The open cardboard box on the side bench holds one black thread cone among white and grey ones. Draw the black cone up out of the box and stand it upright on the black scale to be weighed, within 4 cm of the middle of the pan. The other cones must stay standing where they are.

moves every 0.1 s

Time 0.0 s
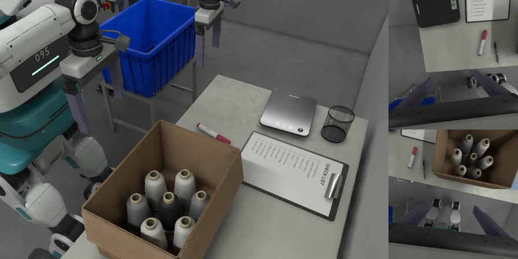C544 R444631399500600500459500409128e397576341 L511649496500600500459500409128e454578545

hold
hold
Le497492496
Le496487493
R498500498 L500500499499501498460e495490497
R493500491 L501504498497503494460
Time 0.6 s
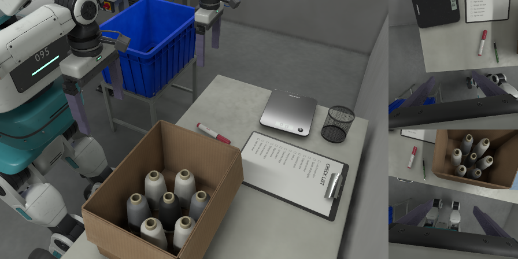C544 R444631399500600500459500409128e397576341 L511650496501600500458500409107e452574544

R486500483 L500508497494505491460
R480500476 L500508497492507488464
R476500471 L501508496491508486500
R473499468e467507476 L501508495491508486500
R472500466e464509477 L500507495491508487500
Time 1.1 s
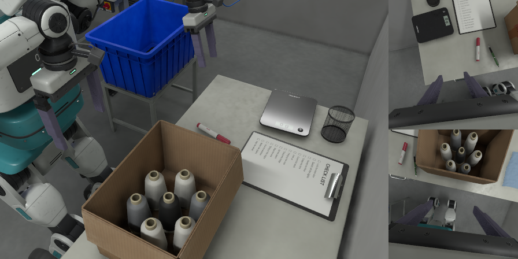C544 R432631385501600500459501409128e384579329 L511654494523596483447498415056e444586559

R472500465e464512479 L500506495491507486500
R473500466e465513482 L499506494492507487500
R477500472 L499505493493507489500
R481500477 L500503493494506491500e500586499
R482500478 L500503492495504492500e500568491
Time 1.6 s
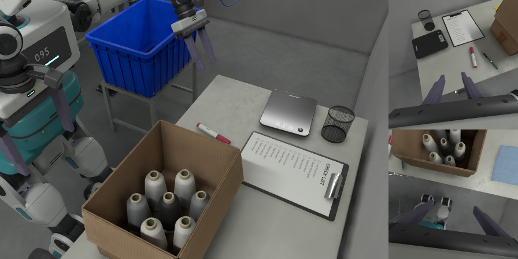C544 R419631368501600501459501409128e365586320 L511656490540584465435499424052e439625568

R482500477 L497501485497502495500e501518496
R481500477 L494498477e505472503
R486500483 L495496478e510469499
R493500491 L497496484e511494495
R497500496 L498496486e516516487
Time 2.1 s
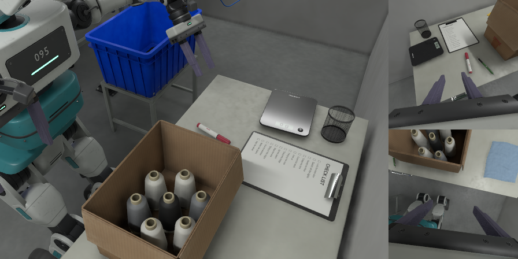C544 R411631359501600501459501409128e354592317 L509655481544582463434501425052e442624567

R498500497 L497496486500500501500
R497500496 L497495485
R497500496 L497495486
R498500497 L496493478
L493488464
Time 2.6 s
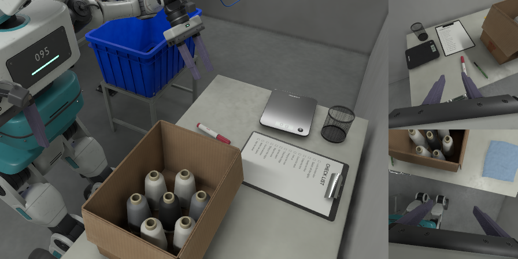C544 R409631357500600500459500409128e353593316 L507652471543582462434500425052e453635556

L491485453
L490484451
L490483451e533495449
L490484451e528490450
L490484452
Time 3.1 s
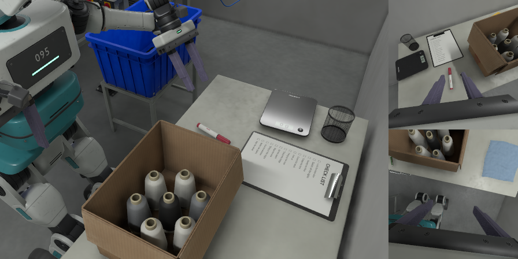C544 R409631356500600500459500409128e353593316 L502644445543582463434501425052e472636528

L490484452
L490485451e514476456
L490487450e511464467
L489491450e507462469
L489495450e503470464
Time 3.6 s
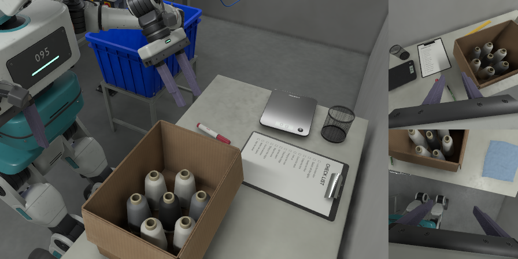C544 R409631356500600500459500409128e353593316 L496636417543582463434501425052e480621504

L490498449499501501500e500482459
L490500449
L490500449
L490500449499500500500
L490501448
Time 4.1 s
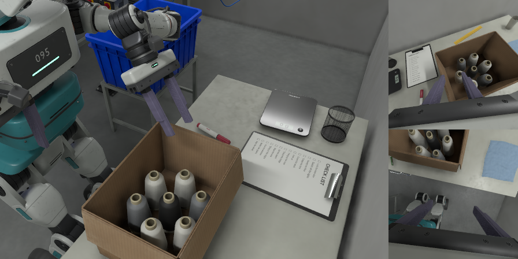C544 R409631356500600500459500409128e353593316 L490636389543583464434501425052e477614479

L490502448
L490508451
L491519456
L494530467
L497537481e496515491
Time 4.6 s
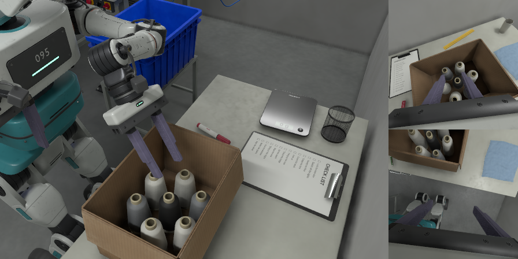C544 R409631356500600500459500409128e353593316 L485643364543583464434501425052e467614458

L499536492499501501500
L500528497
L500518499
L500508500
hold
